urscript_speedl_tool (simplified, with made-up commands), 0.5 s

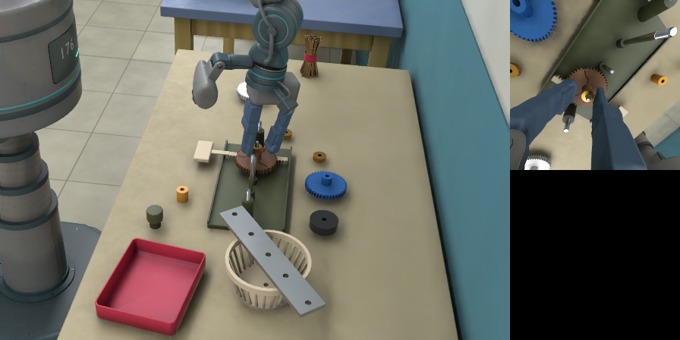R 29 712 1016, -13 99 -4, -95 -14 -28, 30. Camera 771, 3 60 80, 100 -5 0

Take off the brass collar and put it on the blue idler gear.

speedl(in_tool([-0.001, -0.004, 0.007, 0.00, 0.00, 0.00]), a=5)
rq_move(254)
